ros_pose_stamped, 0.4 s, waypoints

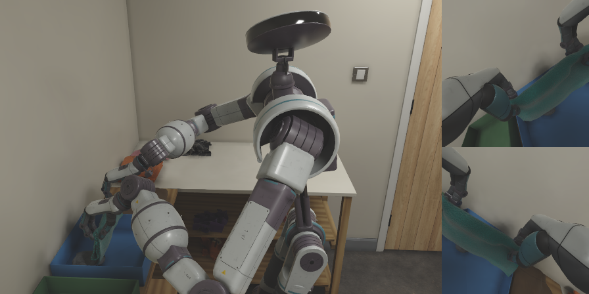R 645 -95 986, 22 0 -97, 97 7 22, 5, tips 28 45 154, 29 73 155, 6 70 153. L 640 122 984, 21 0 -98, -97 7 -21, 5, tips 19 -47 153, 29 -72 155, 5 -72 154. Base. Camera 166 1254 1815, 5 -91 -41, -100 -5 0
right_pose: {position: {x: 0.6446, y: -0.0951, z: 0.9857}, orientation: {x: 0.678, y: 0.727, z: 0.077, w: 0.082}}
right_gripper: {position: 0.0054}
right_thumb: {thumb_x: 0.0285, thumb_y: 0.0454, thumb_z: 0.1536}
right_index: {index_x: 0.0295, index_y: 0.0729, index_z: 0.1551}
right_middle: {middle_x: 0.0064, middle_y: 0.0696, middle_z: 0.1530}
left_pose: {position: {x: 0.6399, y: 0.1215, z: 0.9836}, orientation: {x: -0.680, y: 0.725, z: -0.072, w: 0.079}}
left_gripper: {position: 0.0048}
left_thumb: {thumb_x: 0.0190, thumb_y: -0.0471, thumb_z: 0.1530}
left_index: {index_x: 0.0286, index_y: -0.0722, index_z: 0.1547}
left_middle: {middle_x: 0.0054, middle_y: -0.0724, middle_z: 0.1542}
base: {forward: 0.0000, left: 0.0000, turn_left: 0.000}

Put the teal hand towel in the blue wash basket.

right_pose: {position: {x: 0.6360, y: -0.0948, z: 0.9116}, orientation: {x: 0.678, y: 0.727, z: 0.076, w: 0.078}}
right_gripper: {position: 0.0000}
right_thumb: {thumb_x: 0.0253, thumb_y: 0.0785, thumb_z: 0.1392}
right_index: {index_x: 0.0290, index_y: 0.0498, index_z: 0.1454}
right_middle: {middle_x: 0.0063, middle_y: 0.0623, middle_z: 0.1496}
left_pose: {position: {x: 0.6314, y: 0.1214, z: 0.9100}, orientation: {x: -0.680, y: 0.726, z: -0.070, w: 0.077}}
left_gripper: {position: 0.0000}
left_thumb: {thumb_x: 0.0255, thumb_y: -0.0785, thumb_z: 0.1390}
left_index: {index_x: 0.0288, index_y: -0.0500, index_z: 0.1456}
left_middle: {middle_x: 0.0060, middle_y: -0.0622, middle_z: 0.1500}
